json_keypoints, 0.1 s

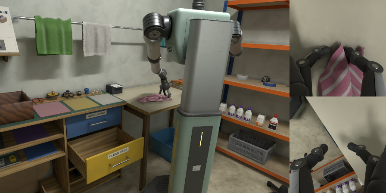R 572 -291 884, 10 11 -99, 99 6 11, 40, tips 0 -29 145, 23 100 131, 0 28 147, -23 102 129. L 627 -92 779, 7 -33 -94, -98 -22 1, 31, tips 0 25 145, 23 -102 130, 0 -23 147, -23 -103 129. Base. Camera -992 514 1286, 93 -22 -29, -22 -97 6
{"right": {"points": [560.3, -304.1, 1002.3, 542.7, -293.0, 880.4, 601.9, -289.2, 886.8], "thumb": [0.0, -29.4, 145.3], "index": [23.0, 100.2, 131.3], "middle": [0.0, 27.9, 146.8], "ring": [-23.0, 102.4, 129.1]}, "left": {"points": [618.8, -52.8, 892.0, 602.0, -97.4, 778.9, 651.4, -86.3, 778.6], "thumb": [0.0, 25.1, 145.4], "index": [23.0, -101.6, 130.1], "middle": [0.0, -23.3, 146.5], "ring": [-23.0, -102.5, 129.1]}, "base": [0.0, 0.0, 0.000]}

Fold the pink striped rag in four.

{"right": {"points": [560.3, -304.2, 1002.3, 542.7, -293.1, 880.4, 602.0, -289.3, 886.8], "thumb": [0.0, -29.2, 145.3], "index": [23.0, 103.3, 128.4], "middle": [0.0, 28.0, 146.8], "ring": [-23.0, 102.7, 128.9]}, "left": {"points": [616.4, -51.6, 889.9, 604.6, -94.9, 776.8, 644.1, -86.0, 776.5], "thumb": [0.0, 19.1, 143.4], "index": [23.0, -100.6, 130.1], "middle": [0.0, -14.3, 144.5], "ring": [-23.0, -100.5, 131.1]}}
